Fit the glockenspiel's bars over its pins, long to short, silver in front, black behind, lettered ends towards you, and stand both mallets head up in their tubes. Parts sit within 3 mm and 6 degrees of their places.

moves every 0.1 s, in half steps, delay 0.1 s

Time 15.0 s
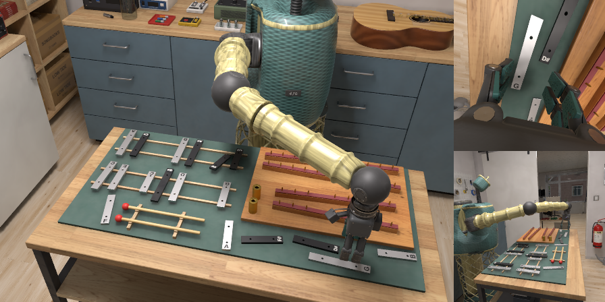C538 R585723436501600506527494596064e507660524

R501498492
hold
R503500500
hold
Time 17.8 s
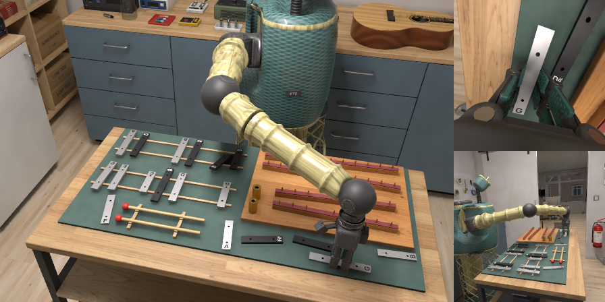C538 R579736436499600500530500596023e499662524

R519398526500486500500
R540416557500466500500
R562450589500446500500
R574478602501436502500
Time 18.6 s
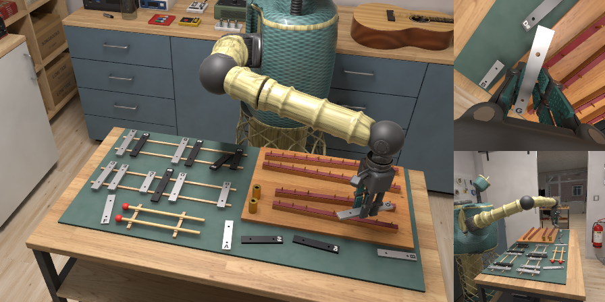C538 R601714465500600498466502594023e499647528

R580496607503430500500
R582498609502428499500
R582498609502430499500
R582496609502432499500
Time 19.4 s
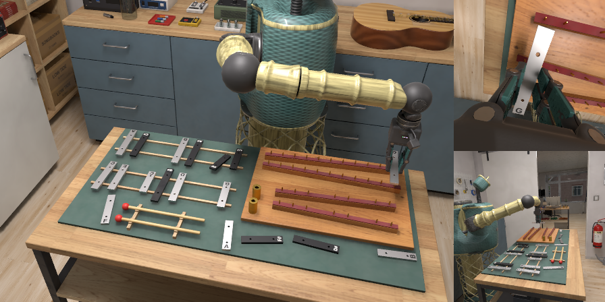C538 R634714510500600499404501526023e515647527

R508540511
R501522502
hold
R500500500
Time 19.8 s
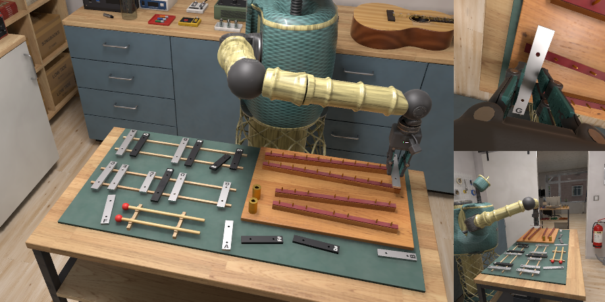C538 R637722515501600499403501523023e518651526

hold
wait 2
R497498500
hold
hold
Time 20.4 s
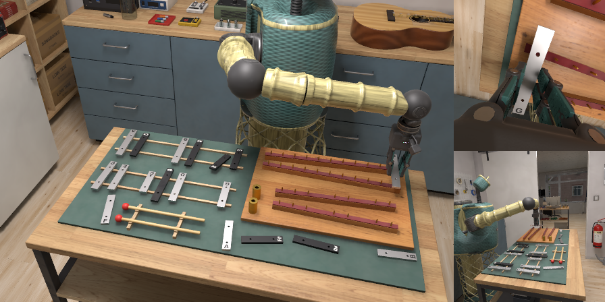C538 R637722515501600499403501523023e518651526

hold
R504502499
R506506498500502500500
R506512498
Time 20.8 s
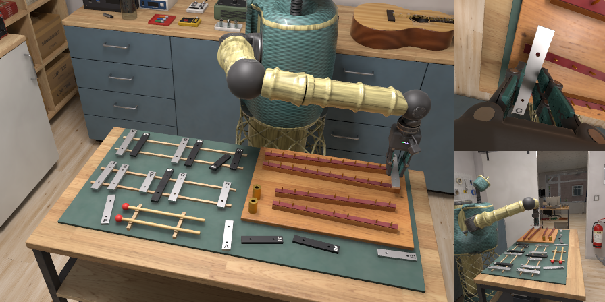C538 R637722514501600499403501523023e518651526

R502514499
R501516502
R501516502
R500514500
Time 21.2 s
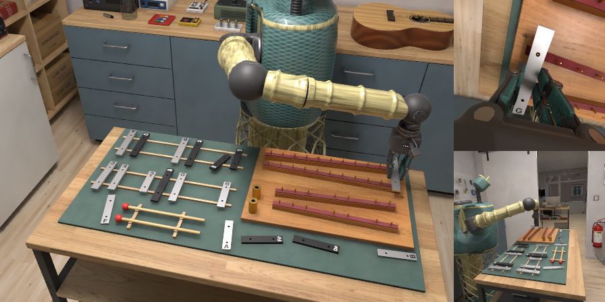C538 R638725514501600499403501524023e519652526

R500510500
hold
hold
hold
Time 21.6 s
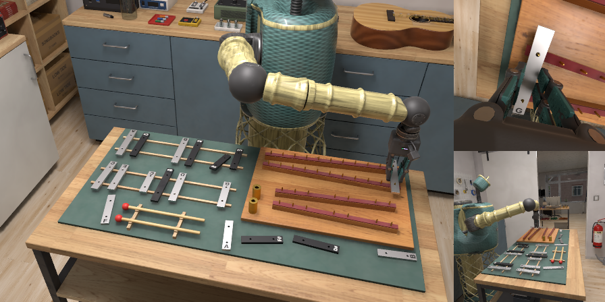C538 R638727514501600499403501524023e519653525

R500502500500500500510
R500502500500500500504
hold
hold
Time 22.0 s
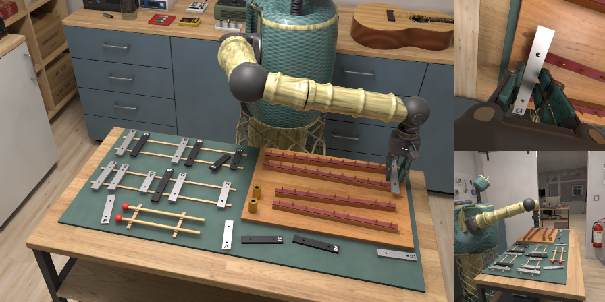C538 R638728514501600499403501524028e519653525

R500486500
R500462500
R479444506
R442438513500500500503
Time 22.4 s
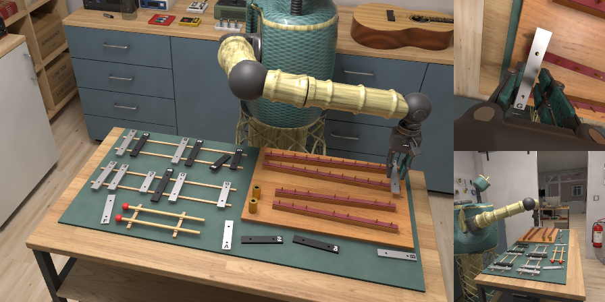C538 R638723514501600499403501524028e519652526

R406450521500500500504
R382474526
R373492530501500502503
R368498531e371502522
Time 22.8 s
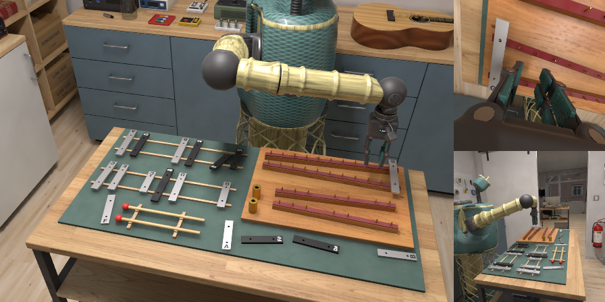C538 R617714519501600498403502524034e500645529

R366500531
R366502531503498500500
R366500531503498500504
R367500532
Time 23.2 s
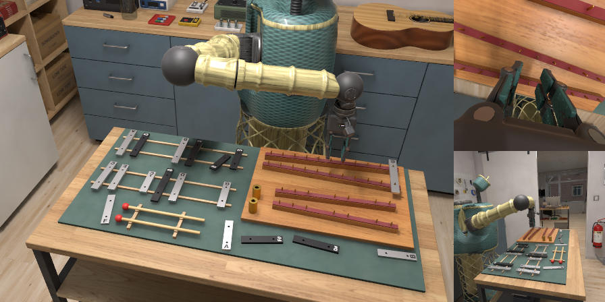C538 R588714526502600499403502523038e471645535

R368502531502500503503e376514561
R367502530e376520568
R367500530e376522578
R367500532501498502500e379524588
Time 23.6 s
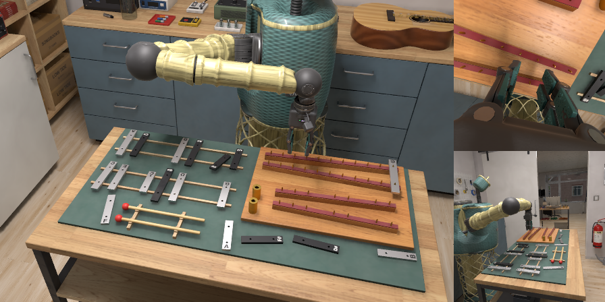C538 R559714532501600499403502523042e443648549

R365500534501498502504e382528599
R368500531e388532604
R368500531501500502503e395534614
R368502531e401540622
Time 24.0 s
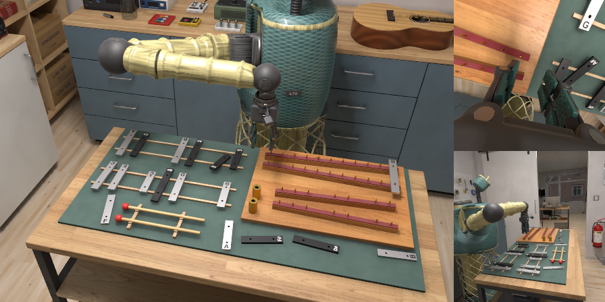C538 R530714539502600499402502522048e417654570

R367500532501498502500e409550628
R370500533
R371500534501500502504
R370500537
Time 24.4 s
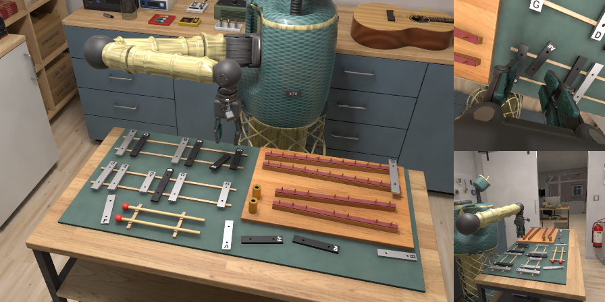C538 R502714546502600499402502521052e397665598

R370500540501498502503
R370500540
R370500540
R372500543
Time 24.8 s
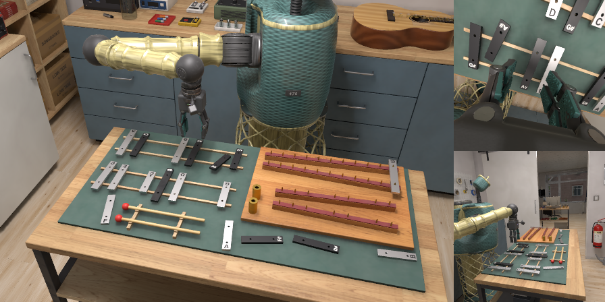C538 R473714555502600499402502521056e385677630

R372500546501500504504
R373500548
R373502548501500502500e509556616
R373504548501498502503e514548609
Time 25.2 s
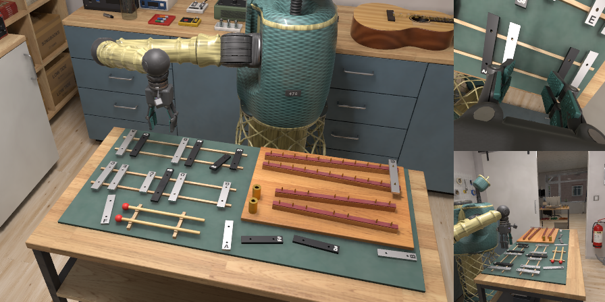C538 R446714565501600499402502520060e384692658

R380510543501500502504
R395514534
R418516524
R443516518e510498540
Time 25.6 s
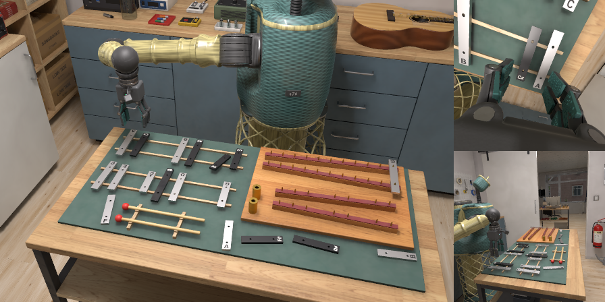C538 R421717573502600499402502520064e387702679

R467510510e506484528
R488504504
hold
hold
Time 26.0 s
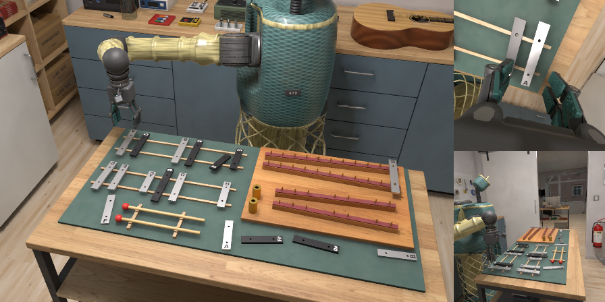C538 R415719575501600499402501520064e389701685

R502498499
R502498499
hold
R503498498
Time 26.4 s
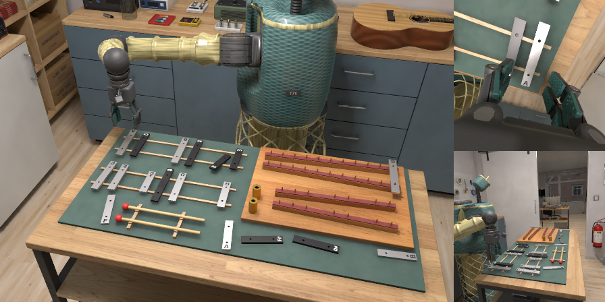C538 R415719575501600499402501521064e389701685

hold
hold
hold
R496520488500498500477
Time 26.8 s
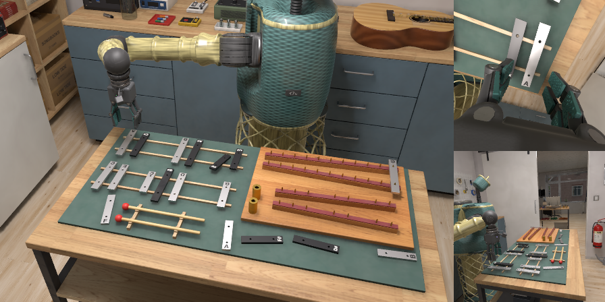C538 R415718575501600499402501520064e389701685

R489542476500500500469
R489560476
R494566485
R498556494
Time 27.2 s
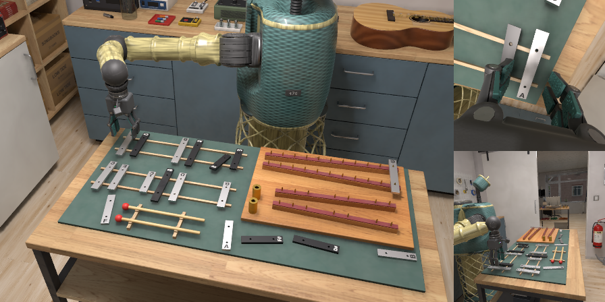C538 R413728570501600500402501520060e388700684

R500538497
R502518499
R503506500
hold
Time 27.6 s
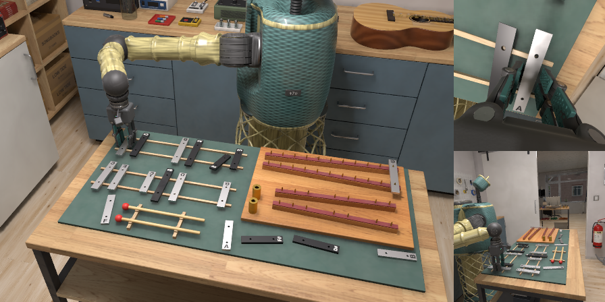C538 R413736570501600500402501520033e389701685

hold
R502498499500500500481
hold
hold
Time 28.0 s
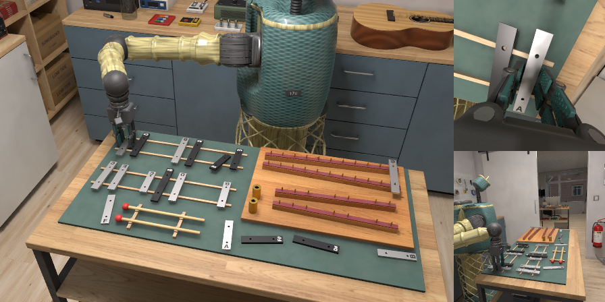C538 R413736570501600500402501520024e389701685

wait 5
R501500502
hold
hold
hold
R503472500
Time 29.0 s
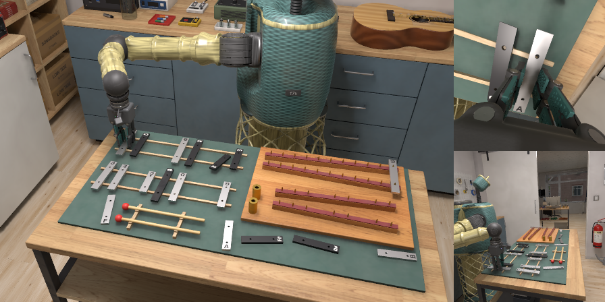C538 R413736570501600500402501520023e389701685

R504442499
R519414496
R541402492
R581422482
